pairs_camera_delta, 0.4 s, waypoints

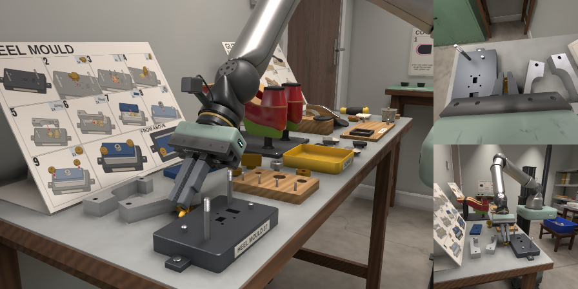R -53 79 601, -39 83 -40, -83 -13 54, 7. Camera 1060, -1 -97 -24

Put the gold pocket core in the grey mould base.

position x=-2 y=-6 z=-1 rotation rx=+0.2 ry=-0.3 rz=-0.5 grip=-7
